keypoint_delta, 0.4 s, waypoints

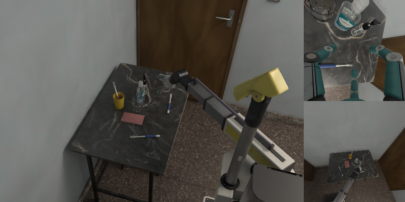R 103 1381 1559, -40 78 48, 46 -29 84, 88, tips 0 -56 147, 43 25 147, -44 25 147. Camera 1533, 2 70 72, 100 -3 0

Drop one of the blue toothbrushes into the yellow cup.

R533519529521499500549570405t500513499i484491486m516491486
